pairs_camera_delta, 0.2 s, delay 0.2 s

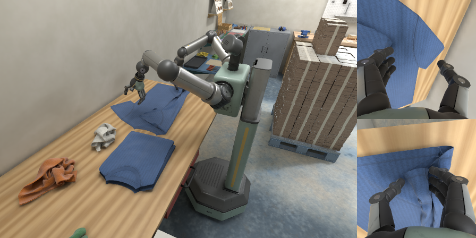R 19 -257 1736, 6 85 52, 91 16 -38, 52, tips 0 -35 145, 23 35 147, 0 34 147, -23 34 147. L -298 -144 1355, -37 69 62, -87 -49 2, 95, tips 0 57 145, 23 -56 146, 0 -56 146, -23 -56 147. Base. Camera 1635, 3 -83 -55

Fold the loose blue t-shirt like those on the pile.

R: position x=+3 y=+1 z=-1 rotation rx=-0.1 ry=+0.4 rz=-0.7 grip=-13 thumb thumb_x=+0 thumb_y=+9 thumb_z=-1 index index_x=+0 index_y=-6 index_z=+0 middle middle_x=+0 middle_y=-6 middle_z=+0 ring ring_x=+0 ring_y=-6 ring_z=+0 | L: position x=+0 y=+0 z=+0 grip=-1 thumb thumb_x=+0 thumb_y=-1 thumb_z=+0 index index_x=+0 index_y=+1 index_z=+0 middle middle_x=+0 middle_y=+0 middle_z=+0 ring ring_x=+0 ring_y=+0 ring_z=+0 | base forward=+0 left=+0 turn_left=+0.0
